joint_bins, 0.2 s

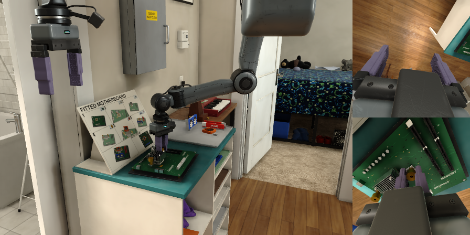R joints 1 4 -14 81 -24 -81 70, 405 -153 841, -1 -1 -100, -53 -85 1, 20. L joints 127 63 -133 105 -77 13 128, 450 419 1219, 0 0 -100, 0 -100 0, 94. Torso joints 629. Base. Camera 65 946 1321, 23 -93 -28, -97 -24 0

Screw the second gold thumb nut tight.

124 122 128 131 173 126 170 41 128 128 128 128 128 128 128 255 128 128 128 128
